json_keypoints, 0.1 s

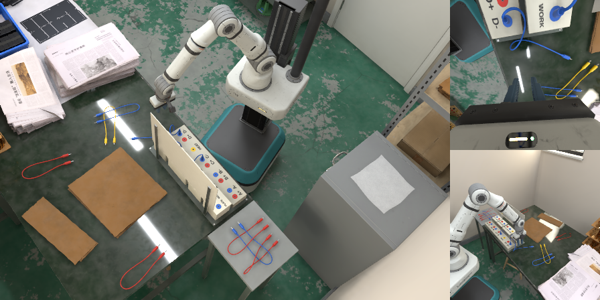R 478 -273 153, -5 -15 -99, 93 -36 0, 25. Base. Camera 1410 468 1888, -46 -19 -87, -54 84 10
{"arm": {"points": [484.1, -255.8, 271.6, 456.8, -265.2, 153.0, 498.9, -281.3, 153.1]}, "base": [0.0, 0.0, 0.000]}

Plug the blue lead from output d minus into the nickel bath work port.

{"arm": {"points": [494.0, -256.4, 262.3, 463.5, -294.0, 150.2, 507.7, -302.9, 150.2]}}
